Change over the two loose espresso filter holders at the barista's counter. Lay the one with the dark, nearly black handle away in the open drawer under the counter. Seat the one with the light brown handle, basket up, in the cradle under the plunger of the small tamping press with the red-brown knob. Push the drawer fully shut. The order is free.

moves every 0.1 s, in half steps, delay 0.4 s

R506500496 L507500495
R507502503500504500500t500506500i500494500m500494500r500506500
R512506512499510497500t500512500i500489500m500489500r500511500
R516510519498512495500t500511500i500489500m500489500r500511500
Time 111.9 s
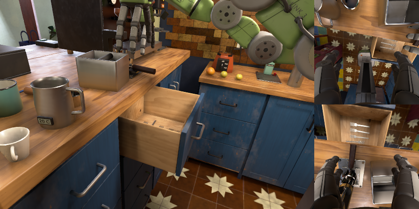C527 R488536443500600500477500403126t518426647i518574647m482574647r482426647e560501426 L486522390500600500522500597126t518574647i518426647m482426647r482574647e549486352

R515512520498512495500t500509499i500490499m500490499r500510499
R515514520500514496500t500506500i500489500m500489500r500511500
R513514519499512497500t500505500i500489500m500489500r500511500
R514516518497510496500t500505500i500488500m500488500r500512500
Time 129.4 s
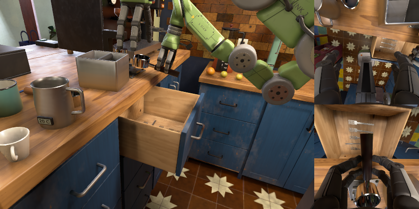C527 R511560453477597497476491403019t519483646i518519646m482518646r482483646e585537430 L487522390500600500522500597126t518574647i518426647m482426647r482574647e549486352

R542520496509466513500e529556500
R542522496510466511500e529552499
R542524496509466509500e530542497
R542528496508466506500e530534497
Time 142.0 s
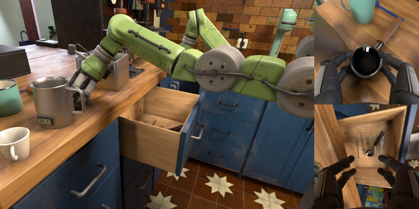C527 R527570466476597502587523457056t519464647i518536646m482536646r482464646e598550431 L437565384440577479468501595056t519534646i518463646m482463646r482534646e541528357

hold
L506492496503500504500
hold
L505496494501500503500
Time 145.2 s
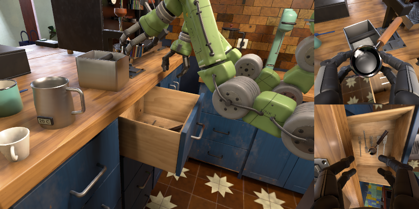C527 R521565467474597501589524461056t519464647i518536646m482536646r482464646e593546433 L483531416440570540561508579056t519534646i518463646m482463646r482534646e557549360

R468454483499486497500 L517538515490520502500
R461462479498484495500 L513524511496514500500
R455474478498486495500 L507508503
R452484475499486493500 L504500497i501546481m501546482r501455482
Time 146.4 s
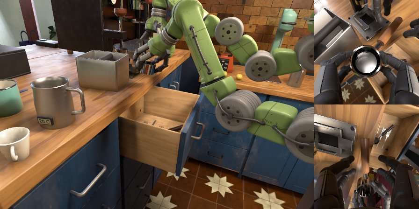C527 R496545457490599489599509490056t519464647i518536646m482536646r482464646e569514436 L493550427454576546584520550056t519534646i518463646m482463646r482534646e561558361

Li501546481m501546482r501455482
Li501546481m501546482r501455482
L503494495i502546481m502546482r502455482
L503492493i502546481m502546482r502455482
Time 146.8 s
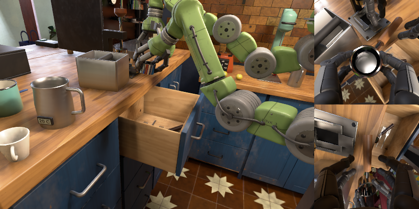C527 R495545455492599489599507491056t519464647i518536646m482536646r482464646e567513435 L493549427454576546584520550056t519534646i518463646m482463646r482534646e561558361

R504498495 Li502546481m502546482r502455482
Li502546481m502546482r502455482
L504496495i502546481m502546482r502455482
Li502546481m502546482r502455482
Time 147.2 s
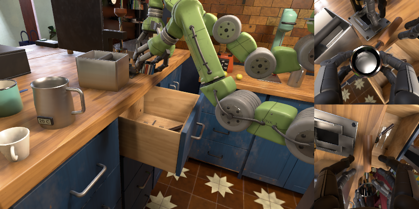C527 R495545455491599489599508491056t519464647i518536646m482536646r482464646e567513435 L493549427454576546584520550056t519534646i518463646m482463646r482534646e561558361

R504504495t500504500i500496500m500496500r500504500 Li502546481m502546482r502455482
R505516494503500499500t500505500r500505500 Li502546481m502546482r502455482
R506524492503502499500t500505500i500496500m500496500 Li502546481m502546482r502455482
R506526492i500497500m500497500r500504500 Li502546481m502546482r502455482
R503524493t500510498i500485497m500485497r500515497 Li502546481m502546482r502455482
R503522495t500504500i500497500m500497500r500503500 Li502546481m502546482r502455482
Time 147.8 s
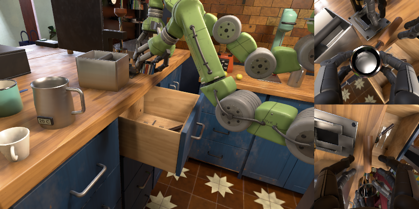C527 R495546455491599489599508491052t519466647i518534646m482534646r482466646e567515435 L493549426454576546584520550056t519534646i518463646m482463646r482534646e561558361

R503518495t500504501i500497501m500497501r500504501 Li502546481m502546482r502455482
Rt500503501i500498502m500499502r500502502 Li502546481m502546482r502455482
Rt500505500i500497501 Li502546481m502546482r502455482
Rt500506500i500495500m500495500r500506500 Li502546481m502546482r502455482
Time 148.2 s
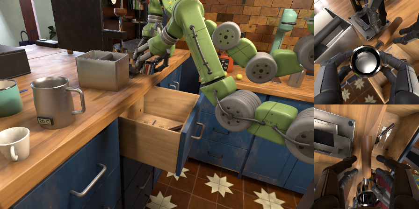C527 R495552454492599490599507490041t519472646i518528646m482528646r482473646e567519434 L493549426454576546584520550056t519534646i518463646m482463646r482534646e561558361

Rt500505500i500495500m500495500r500506500 Li502546481m502546482r502455482
Rt500505500i500495500m500495500r500506500 Li502546481m502546482r502455482
Rt500501500i500498500m500495500r500501500 Li502546481m502546482r502455482
Rt500508497i500489496m500489496r500512495 Li502546481m502546482r502455482
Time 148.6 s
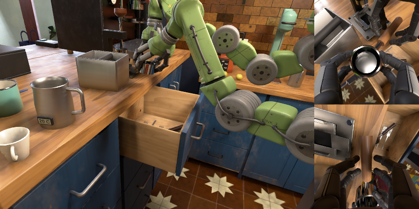C527 R495554454492599490599507490030t519477647i518524647m482524647r482478647e567522434 L493549426454576546584520550056t519534646i518463646m482463646r482534646e561558361

Rt500520491i500472487m500473487r500529486 Li502546481m502546482r502455482
Rt500530484i500459476m500460476r500543474 Li502546481m502546482r502455482
Rt500531482i500457473m500458473r500544471 Lt499470489i502546481m502546482r502455482
Rt500530483m500458474r500543472 Li502546481m502546482r502455482
Li502546481m502546482r502455482
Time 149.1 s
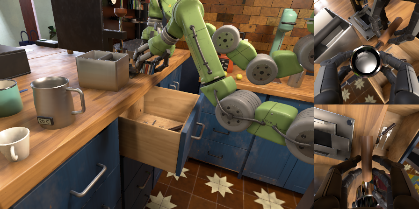C527 R495554454492599490599507490022t519482647i518520646m482519647r482482647e567521434 L493549426454576546584520550055t519534646i518463646m482463646r482534646e561558361

Li502546481m502546483r502455482
Li502546481m502546482r502455482
R506496496 Li502547481m502546482r502455482
Li502547481m502546482r502455482
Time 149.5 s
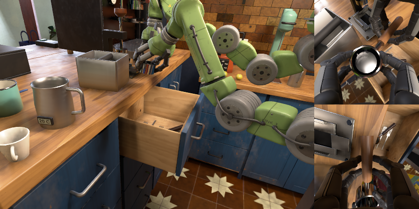C527 R495554454492599490599507490019t519484646i518519646m482518646r482483646e567522434 L493549426454576547584520550055t519534646i518463646m482463646r482534646e561558361

Li502546481m502546482r502455482
Li502546481m502546482r502455482
Li502546481m502546482r502455482
L502498496500500500500t499474492i502541485m502540486r502461486
Lt499489498i501518497m501518497r501483497
R504496497500500500500 Lt500501500i500500501m500500501r500500501
Lt500501500i500499500m500499500r500501500
Lt500501500i500499500m500499500r500501500
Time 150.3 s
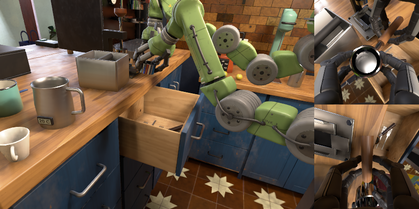C527 R495554454492599490599507490019t519484646i518519646m482518646r482483646e567521434 L493549426454576547584520550055t519534646i518463646m482463646r482534646e561558361

Lt500502500i500498500m500498500r500501500
Lt500505500i500496500m500496500r500503500
Lt500510501i500491500m500490500r500511500
Lt500512501i500489500m500489500r500515500
Li500492499m500492500r500511500
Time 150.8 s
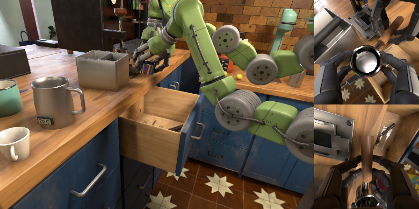C527 R495554454492599490599507490019t519484646i518519646m482518646r482483646e567521434 L493549426454576546584520550060t519536646i518461647m482461646r482537646e561558361

Lt499505500r500505500
hold
hold
hold
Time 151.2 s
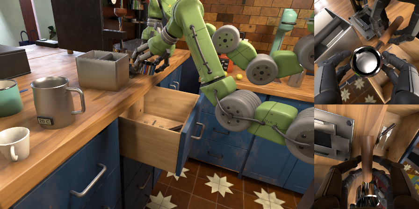C527 R495554454492599490599507490019t519484646i518519646m482518646r482483646e567522434 L493549426454576547584520550077t519546647i518453647m482453647r482547647e561558361

hold
hold
L504498495
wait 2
R504494495 L512482488
R505494494 L522466477
L529456463
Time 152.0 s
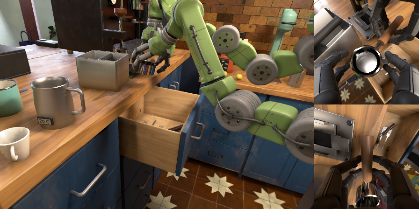C527 R495554454492599490599507490019t519484646i518519646m482518646r482483646e567521434 L493549426454576547584520550086t518551647i518449646m482449647r482551647e561558361

L530454450
L532454442
R504496495500502500500 L529456439
R510496498500508500500 L524464450
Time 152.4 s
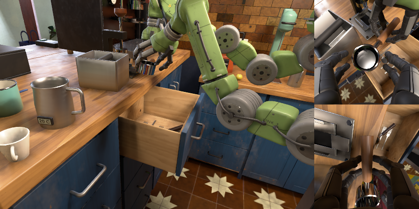C527 R495554454492599490599507490019t519484646i518519646m482518646r482483646e567521434 L497543422454575547584520550086t518551647i518449646m482449647r482551647e561556360

R515498501497516501500 L518474462
R521500501495524502500 L510486478
R526502501495532502500
R530502503496536500500 L504500497
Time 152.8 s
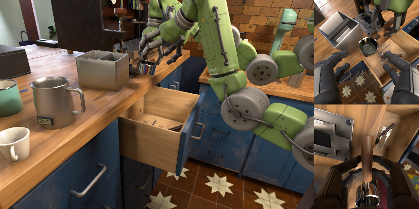C527 R496554454492599491599507487019t519484646i518519646m482518646r482483646e568522434 L503534411454575547584520550086t518551647i518449646m482449647r482551647e563552355

R530502501496536500500
R530502501496534500500
R529502499494534499500
R529500499494536499500
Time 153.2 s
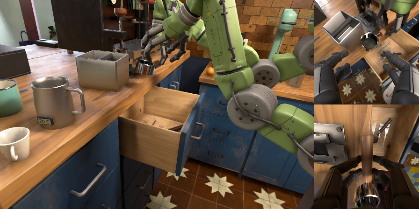C527 R500555455489599491593507465019t519484646i518519646m482518646r482483646e572526434 L504533409454576547584520550086t518551647i518449646m482449647r482551647e564550353

R529500500496536500500
R528502502496536500500
R526502501496536500500
R525500499496536500500
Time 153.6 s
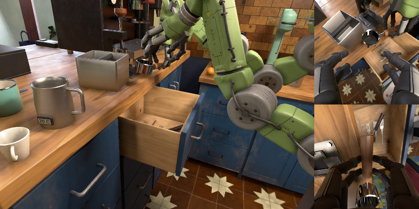C527 R505557456486599490583506444019t519484645i518519646m482518646r482483646e577529434 L504533409454576547584520550086t518551647i518449646m482449647r482551647e564550353

R523498498494536499500
R519498498494536499500t500529484m500458473
R515498496495536497500
R511498496496534498500
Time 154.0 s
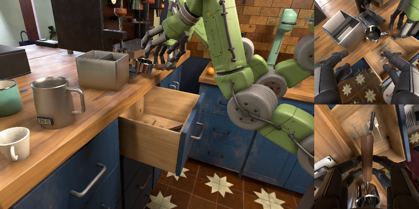C527 R511558457484598492564504423019t519484645i518519646m482518646r482483646e582532433 L504533409454576547584520550086t518551647i518449646m482449647r482551647e564550353

R507498495496534498500
R504496491495536497500
R503496490495536497500
R503496490496536498500
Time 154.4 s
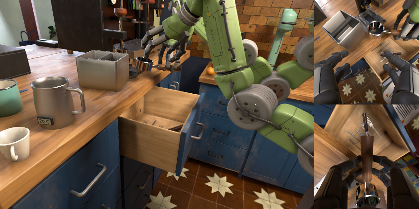C527 R514558457483598493540500408019t519484646i518519646m482518646r482483646e586533432 L504533409454576547584520550086t518551647i518449646m482449647r482551647e564551353

R501496489496536498500
R498494490496536498500
R496494489496536498500
R494496488495534497500
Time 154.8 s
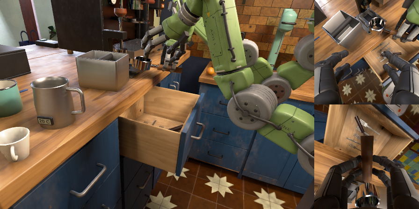C527 R514559456484599494514496401019t519484646i518519646m482518646r482483646e586534431 L504533409454576547584520550086t518551647i518449646m482449647r482551647e564551353

R491498491495534497500
R479498499495530496500
R467498504495524491500
R463496507496514489500
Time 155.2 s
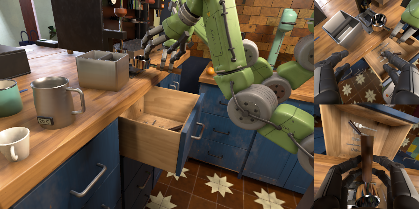C527 R513559454485599496486493401019t519484646i518519646m482518646r482483646e586534430 L504533409454576547584520550086t518551647i518449646m482449647r482551647e564551353

R469496509497504492500
R485494504499500497500
R498494499
hold
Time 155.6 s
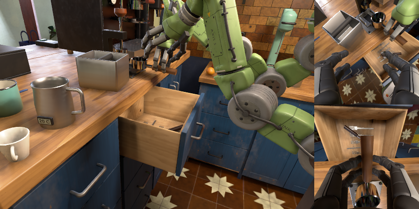C527 R507560455491599494465491407019t519484646i518519646m482518646r482483646e579531431 L504533409454576547584520550086t518551647i518449646m482449647r482551647e564551353

hold
hold
hold
R501494498
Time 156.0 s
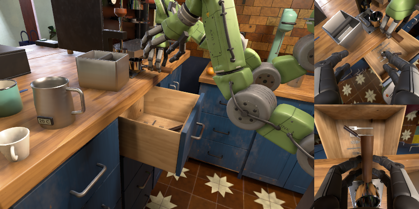C527 R504560456494600493464491407019t519484646i518519646m482518646r482483646e574527433 L503533409454576547584520550086t518551647i518449646m482449647r482551647e564551353

L500500496
R502494496 L502498496
hold
hold
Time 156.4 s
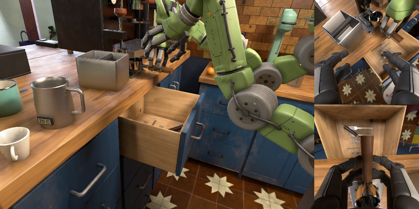C527 R504560456494600493464491407019t519484646i518519646m482518646r482483646e574527433 L504533409454576547584520550086t518551647i518449646m482449647r482551647e564551353

hold
R487496505500500500500
R468496511
R457498515501498498500
R453498515
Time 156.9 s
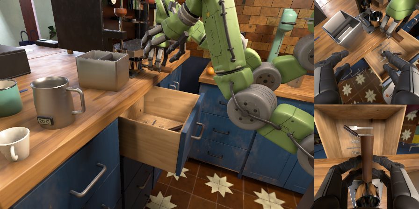C527 R503560456494600493464491407019t519484646i518519646m482518646r482483646e574527433 L503533409454576547584520550086t518551647i518449646m482449647r482551647e564551353

R457496515500498500500
R465496512t499528485i501458474m501457472
R474496508499500502500
R485498504501500503500
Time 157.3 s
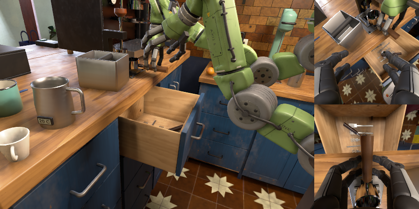C527 R497560459496600492465492407019t519484646i518519646m482518646r482483646e567525436 L503533409454576547584520550086t518551647i518449646m482449647r482551647e564551353

R493500501
R496504498
hold
hold
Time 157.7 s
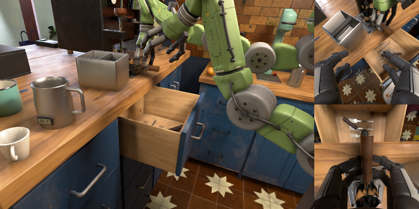C527 R488561462498600491465491407019t518484646i518519646m482518646r482483646e559521439 L503533409454576547584520550086t518551647i518449646m482449647r482551647e564551353

hold
hold
hold
hold
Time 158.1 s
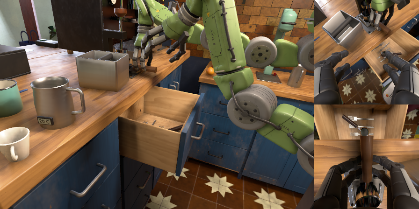C527 R486562463497600492465491407019t518484646i518519646m482518646r482483646e558520440 L503533409454576547584520550086t518551647i518449646m482449647r482551647e564551353

R509496495
R510496494
hold
hold
hold
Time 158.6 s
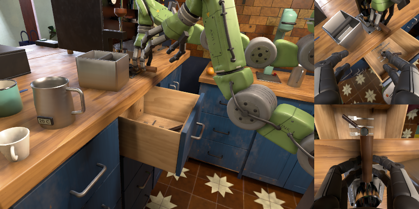C527 R486562463497600492465491407019t518484646i518519646m482518646r482483646e558521440 L503533409454576547584520550086t518551647i518449646m482449647r482551647e564551353

hold
R506496496t500522489i500467483m500466481r500534481
Rt500508497i500488496m500487495r500513495
Rt500499500i500500501m500500501r500500501
R507496495t500499500i500501500m500501500r500499500
Rt500499500i500501500m500501500r500499500
Rt500499499i500501499m500501499r500499499
Rt500495499i500505499m500505499r500494499
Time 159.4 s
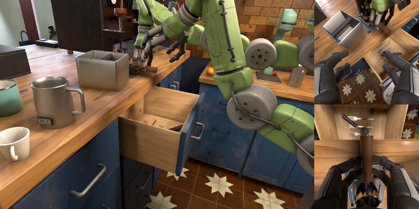C527 R487562463497600492465491407020t518483646i518519646m482519646r482483646e558522440 L503533409454576547584520550086t518551647i518449646m482449647r482551647e564551353

Rt500488500i500512500m500511500r500488499
Rt500490501i500509501m500509501r500490500
Ri500505501r500494500
hold
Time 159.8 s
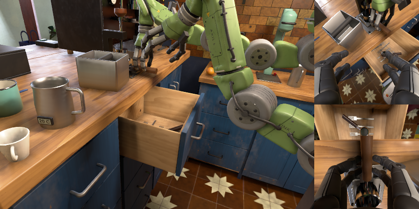C527 R487562463497600492465491407025t518480646i518522646m482521646r482480647e558522439 L503533409454576547584520550086t518551647i518449646m482449647r482551647e564551353

hold
hold
hold
R506500496
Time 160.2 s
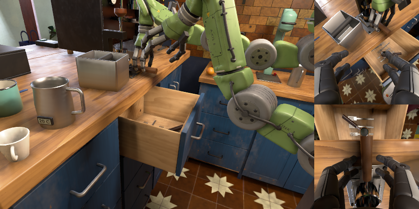C527 R487562463497600492465491407046t518470646i518531647m482530647r482469646e558522439 L503533409454576547584520550086t518551647i518449646m482449647r482551647e564551353

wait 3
R504476495
R507452495t500503500i500497500m500497500r500502500
R519444489504500506500t500505500i500495500m500494500r500505500e499470502 Le509490491
R530452483508500511500i500495500
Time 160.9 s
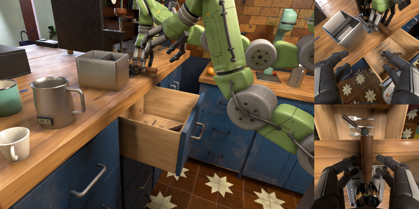C527 R487562463497600492465491407046t518470646i518531647m482531647r482469646e558522440 L503533409454576547584520550086t518551647i518449646m482449647r482551647e564551353

R535456482512500512500t500505500i500495500m500494500r500505500
R543470481513500515500t500505500i500495500m500494500r500505500
R551494476515498516500t500505500i500495500m500494500r500505500
R555506473516498517500t500505500i500494500m500494500r500505500
